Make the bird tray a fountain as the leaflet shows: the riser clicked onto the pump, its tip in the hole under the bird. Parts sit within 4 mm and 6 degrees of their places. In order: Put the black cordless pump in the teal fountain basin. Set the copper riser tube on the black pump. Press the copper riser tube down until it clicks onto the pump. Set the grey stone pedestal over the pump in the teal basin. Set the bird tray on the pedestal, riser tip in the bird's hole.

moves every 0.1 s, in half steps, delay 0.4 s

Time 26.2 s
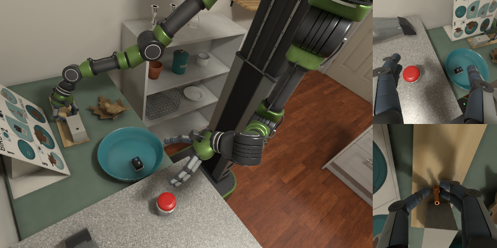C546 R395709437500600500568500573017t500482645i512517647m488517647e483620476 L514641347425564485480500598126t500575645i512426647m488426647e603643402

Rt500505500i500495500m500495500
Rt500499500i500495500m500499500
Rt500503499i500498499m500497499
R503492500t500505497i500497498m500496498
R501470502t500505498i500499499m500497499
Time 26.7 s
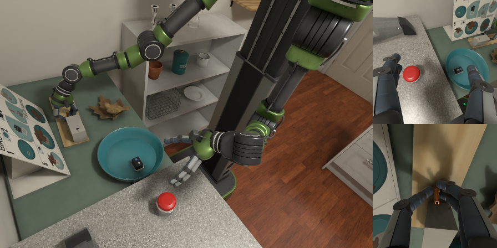C546 R395709437500600500568500573004t500489646i512510647m488511647e483620476 L514641347425564485480500598126t500575645i512426647m488426647e603643402

R502446503500498500500i500498499m500496499
R511422512500492500500t500504499i500497499
R523412518500484500500
R540416513500476500500
R556428498500470500500m500496498
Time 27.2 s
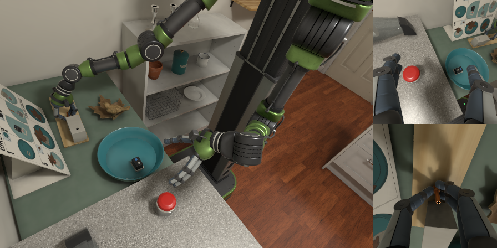C546 R395708437500600500568500573002t500490645i512509647m488509647e483621476 L514641347425564485480500598126t500575645i512426647m488426647e603643402

R579444472502466499500t500505498i500496498
R600456446500462497500
R620470426500460497500
R628480415500458497500i500496499
R635492410500456500500
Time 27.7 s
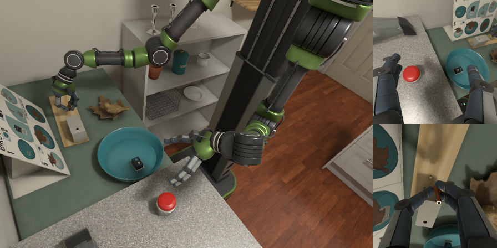C546 R399692439499600500559500581002t500490645i512509647m488509647e492628480 L514641347425564485480500598126t500575645i512426647m488426647e603643402

R635500410500456500500
R636506412499456498500
R636508412499458498500
R636508412499458498500
R637508413499458498500
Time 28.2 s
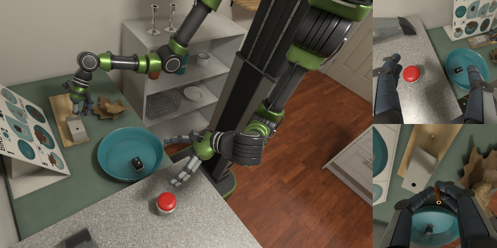C546 R422686424500600501534499594001t500491645i512509647m488509647e506635479 L514641347425564485480500598126t500575645i512426647m488426647e603643402

R637510413499458498500
R637512416499458498500
R635514417499458498500
R632518422499460498500
R619522432499464498500
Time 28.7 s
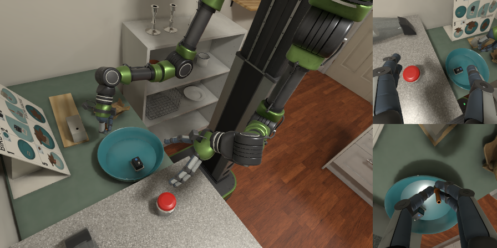C546 R450687406500600501504499600001t500491645i512509647m488509647e518638478 L514641347425564485480500598126t500575645i512426647m488426647e603643402

R602524442499470498500
R578522457497478500500
R555518470497484500500
R531512485
R515506494500496500500
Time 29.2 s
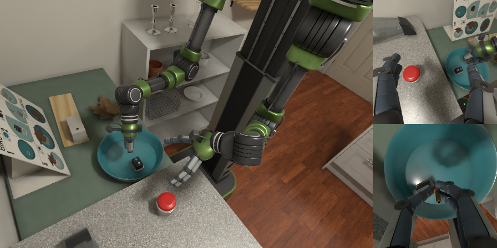C546 R478691389500600501475499597001t500491645i512509647m488509647e525639475 L514641346425564485480500598126t500575645i512426647m488426647e603643402

hold
hold
R500498503
hold
hold
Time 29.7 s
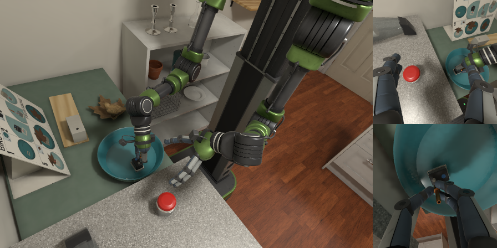C546 R489694382500600500464500593001t500491645i512509647m488509647e527639473 L514641346425564485480500598126t500575645i512426647m488426647e603643402

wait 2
R501500502
R499502498503500500500
R496506495
R494508495506500501500
R492508493507500502500
R492508493
R496510495504500502500
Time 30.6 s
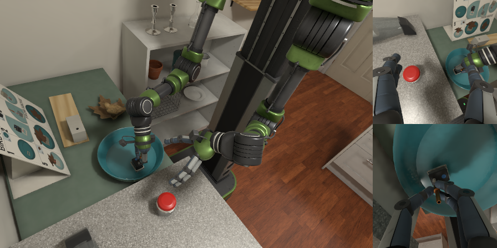C546 R489695382500600501464499593001t500491645i512509647m488509647e527639473 L514641346425564485480500598126t500575645i512426647m488426647e603643402

R498512497
R499512498501500502500
R500512500
R501514502
R500512503
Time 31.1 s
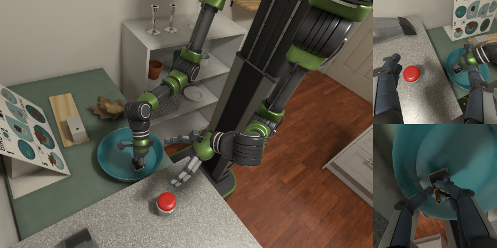C546 R487697380499600505464495593001t500491645i512509647m488509647e525638469 L514641346425564485480500598126t500575645i512426647m488426647e603643402

R500508503
hold
R501500502
hold
hold
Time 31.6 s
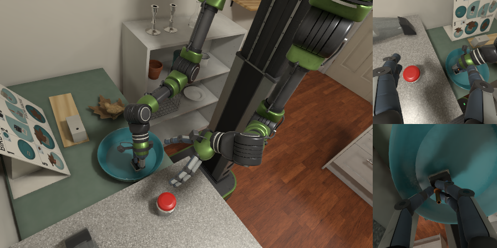C546 R487700380498600505464494593001t500491645i512509647m488509647e525637469 L514641346425564485480500598126t500575645i512426647m488426647e603643402

Rt500503499i500497499m500498500
Rt500501500i500499500m500499500
Rt500499500i500501500m500501500
Rt500497500i500503500m500502500
Rt500496500i500504500m500504500
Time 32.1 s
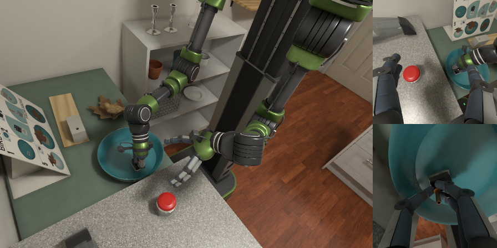C546 R487700380498600505464494593001t500491645i512509647m488509647e525637469 L514641346425564485480500598126t500575645i512426647m488426647e603643402

Rt500495500i500506500m500506500
Rt500493500i500509499m500509499
Ri500506500m500506500
Ri500503500m500503500
hold
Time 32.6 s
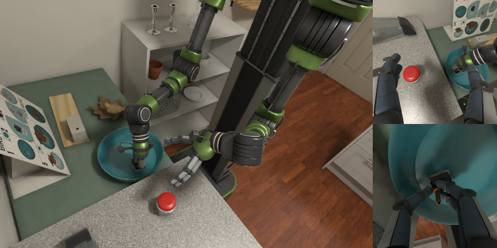C546 R487700380498600505464494593008t500487646i512512647m488512647e525637469 L514641346425564485480500598126t500575645i512426647m488426647e603643402

R501494502
R500476503496500498500
R500456503493500498500
R500438503489500496500
R500434507486500495500
R496444515482500493500
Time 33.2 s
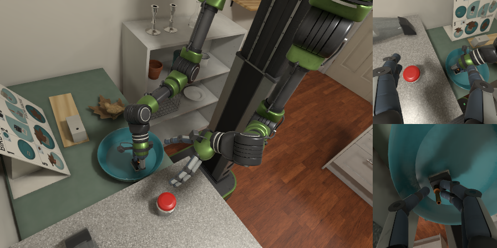C546 R487700380498600505464494593020t500481646i512519647m488518647e525637469 L514641346425564485480500598126t500575645i512426647m488426647e603643402

R493462525480500493500
R488482531478500491500
R488494534478500491500
R489500528481500491500
R492502523486500495500
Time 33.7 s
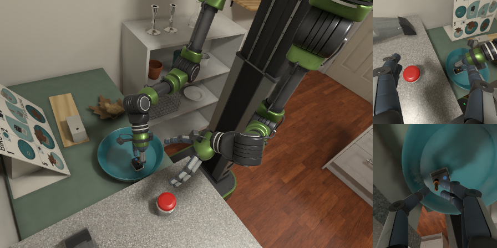C546 R487690381501600498464502593020t500481646i512519647m488518647e525639472 L514641346425564485480500598126t500575645i512426647m488426647e603643402

R497500512490500497500
R500500507
hold
hold
hold
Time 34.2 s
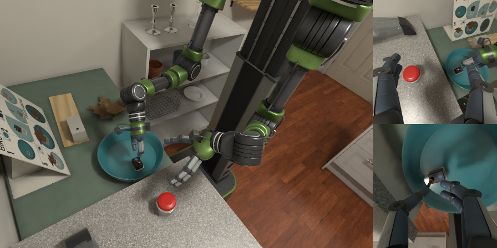C546 R484687386507598484465518592020t500481646i512519647m488518647e528641480 L514641347425564485480500598126t500575645i512426647m488426647e603643402

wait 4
R500502500501500502500
R500508500
R501512502503500500500
R502514503
R502512503
R502512506
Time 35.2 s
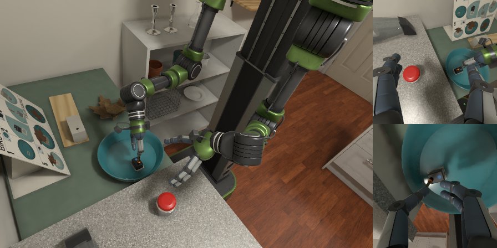C546 R484688386507598482465519591020t500481646i512519647m488518647e528641481 L514641346425564485480500598126t500575645i512426647m488426647e603643402

R502516506
R502518506
R502522506
R503524508t500499501
R503524508
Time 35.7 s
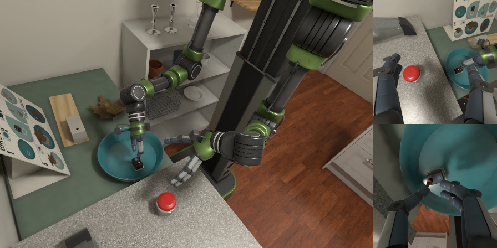C546 R484689387507598482464519592020t500481645i512519647m488518647e528641480 L514641347425564485480500598126t500575645i512426647m488426647e603643402

hold
Rt500499502
hold
hold
hold
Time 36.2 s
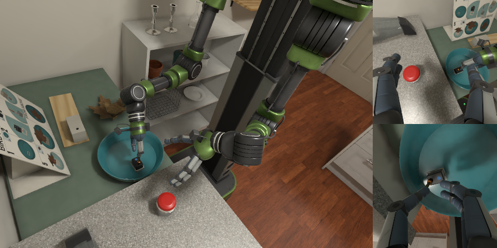C546 R484690387507598481465520591020t500481644i512519647m488518647e528641481 L514641347425564485480500598126t500575645i512426647m488426647e603643402

R502512503t500500502
R501500502
R502488499
R502476499
R502466499
R501462502t500501499
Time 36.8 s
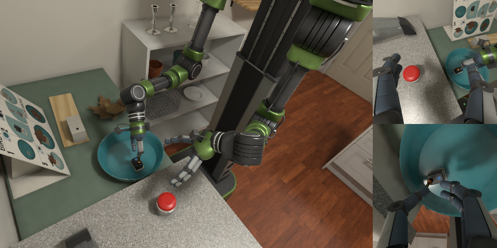C546 R484690387507598481465521591021t500480645i512519647m488518647e528641481 L514641347425564485480500598126t500575645i512426647m488426647e603643402

R502472503
hold
hold
hold
hold
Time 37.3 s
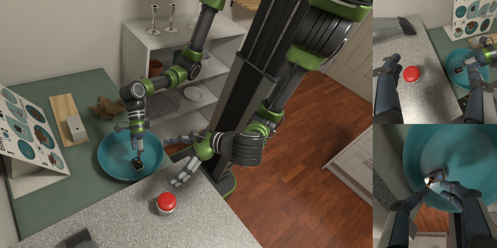C546 R484685386507598483465518592021t500480647i512519647m488518647e528641480 L514641346425564485480500598126t500575645i512426647m488426647e603643402

hold
R481498511498498507500t500492500i500507500m500507500
R458498524495498514500t500484500i500515500m500516500
R425500540492496523500t500477500i500523500m500523500
R402506553490494530500t500474500i500526500m500526500
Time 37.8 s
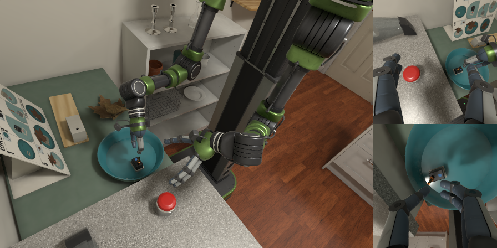C546 R484684386507598483465518592020t500481646i512519647m488518647e527641480 L514641346425564485480500598126t500575645i512426647m488426647e603643402

R385510563487492537500t500473499i500528499m500527499
R376514567487492542500t500473499i500527499m500527499
R374516571487492547500t500478500i500521500m500521500
R372516572489494548500i500514500m500514500
R372516572489494548500t500491500i500509500m500510500
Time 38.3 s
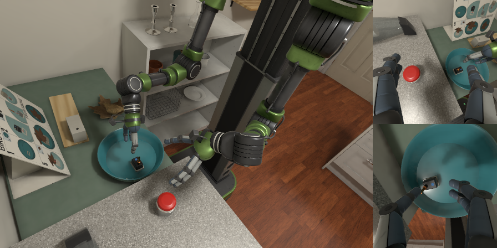C546 R474684391497598480461518590064t500459646i512540647m488540647e527641482 L514641346425564485480500598126t500575645i512426647m488426647e603643402

R369514572489494548500
R372516572489494546500
R378516571489496546500
R392518563490496540500
R409520555492498533500
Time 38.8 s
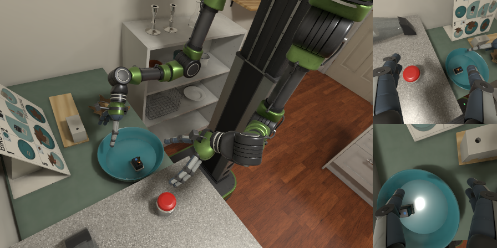C546 R447687405469590470451512586126t500427646i512571647m488571647e527641487 L514641347425564485480500598126t500575645i512426647m488426647e603643402

R431518541493498525500
R450514530496500518500
R472508516
R487504510
hold
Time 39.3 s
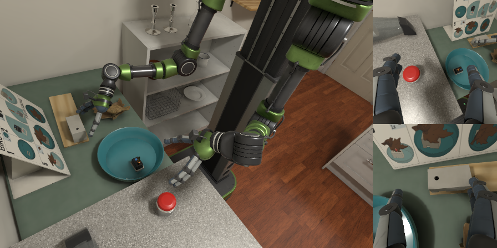C546 R422690419446575462446503584126t500425646i512574647m488574647e522641488 L514641347425564485480500598126t500575645i512426647m488426647e603643402

hold
hold
hold
hold
hold
